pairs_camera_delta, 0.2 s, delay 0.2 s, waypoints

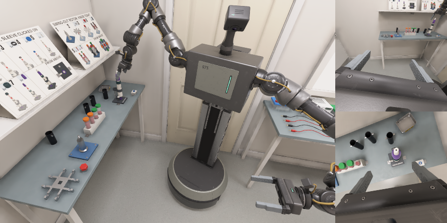R -341 -273 1266, -45 63 63, 27 -58 77, 110. L 326 289 627, -95 -3 30, 29 -40 87, 110. Base. Camera 828, 4 -79 -61

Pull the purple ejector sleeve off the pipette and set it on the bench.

R: position x=-6 y=+1 z=+17 rotation rx=+0.0 ry=+0.0 rz=-0.4 grip=-45 | L: position x=+0 y=+1 z=+0 | base forward=+0 left=+0 turn_left=+0.0
